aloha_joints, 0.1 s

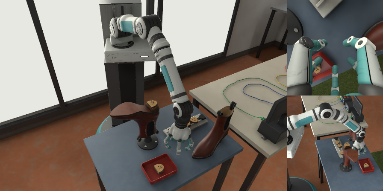R joints -24 65 70 0 44 0, 653 269 73, 0 0 -100, 91 41 0, 72, tips 0 -44 147, 42 -13 147, 25 36 147, -26 36 147, -42 -14 147. Torso joints 748. Base. Camera 1348 49 951, -79 5 -62, 7 100 0
[-0.426, 1.138, 1.228, -0.002, 0.770, 0.003, 0.45, 0.000, -0.044, 0.147, 0.042, -0.013, 0.147, 0.025, 0.036, 0.147, -0.026, 0.036, 0.147, -0.042, -0.014, 0.147, 0.748, 0.000, 0.000, 0.000]

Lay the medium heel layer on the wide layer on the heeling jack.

[-0.446, 1.095, 1.317, -0.004, 0.727, 0.331, 0.45, 0.000, -0.044, 0.147, 0.042, -0.013, 0.147, 0.025, 0.036, 0.147, -0.026, 0.036, 0.147, -0.042, -0.014, 0.147, 0.748, 0.000, 0.000, 0.000]
